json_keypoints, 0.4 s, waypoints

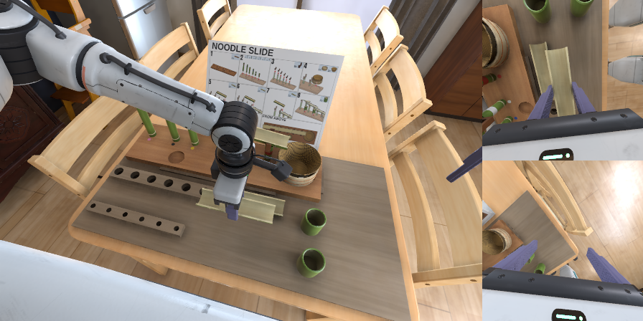R 389 -343 972, 0 0 -100, -72 -70 0, 128. L 371 88 800, 1 2 -100, -100 1 -1, 46. Base. Head 14 52. Camera 143 18 1281, 60 15 -79, 24 -97 0
{"right": {"points": [388.5, -342.6, 1091.8, 441.7, -291.0, 971.9, 335.8, -394.4, 971.7]}, "left": {"points": [370.1, 86.3, 920.1, 337.6, 88.6, 799.9, 404.0, 88.0, 800.3]}, "base": [0.0, 0.0, 0.000], "head": [0.246, 0.907]}

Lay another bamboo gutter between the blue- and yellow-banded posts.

{"right": {"points": [388.3, -342.2, 1091.7, 441.5, -290.7, 971.7, 335.6, -394.1, 971.6]}, "left": {"points": [462.9, 156.0, 1009.4, 434.9, 165.3, 889.7, 491.4, 164.6, 889.7]}, "base": [-0.2, 0.0, 0.000], "head": [0.247, 0.905]}
